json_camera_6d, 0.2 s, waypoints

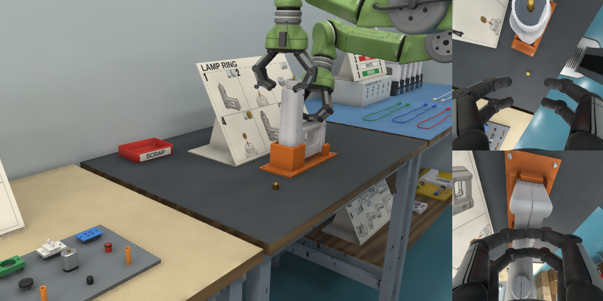R 227 -79 1166, -23 97 -5, 85 18 -50, 0, tips 18 -7 129, 18 4 129, -18 5 131, -18 -6 131. L 135 -139 980, -1 95 32, 94 12 -32, 46, tips 18 31 131, 18 -31 131, -18 -31 131, -18 31 131. Base. Camera 399, 1 -95 -31
{"right": {"position": [0.227, -0.079, 1.166], "rotation": [0.472, 0.159, 0.867, 0.850, 0.177, -0.496], "gripper": 0.000, "thumb": [0.018, -0.007, 0.129], "index": [0.018, 0.004, 0.129], "middle": [-0.018, 0.005, 0.131], "ring": [-0.018, -0.006, 0.131]}, "left": {"position": [0.135, -0.139, 0.980], "rotation": [0.343, -0.294, 0.892, 0.939, 0.117, -0.322], "gripper": 0.046, "thumb": [0.018, 0.031, 0.131], "index": [0.018, -0.031, 0.131], "middle": [-0.018, -0.031, 0.131], "ring": [-0.018, 0.031, 0.131]}, "base": [0.000, 0.000, 0.000]}

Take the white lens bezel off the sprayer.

{"right": {"position": [0.228, -0.077, 1.167], "rotation": [0.475, 0.171, 0.863, 0.848, 0.173, -0.501], "gripper": 0.000, "thumb": [0.018, -0.002, 0.126], "index": [0.018, -0.005, 0.124], "middle": [-0.018, -0.007, 0.124], "ring": [-0.018, 0.005, 0.124]}, "left": {"position": [0.150, -0.185, 1.010], "rotation": [0.346, -0.287, 0.893, 0.938, 0.113, -0.327], "gripper": 0.047, "thumb": [0.018, 0.032, 0.131], "index": [0.018, -0.032, 0.131], "middle": [-0.018, -0.031, 0.131], "ring": [-0.018, 0.031, 0.131]}, "base": [0.000, 0.000, 0.000]}
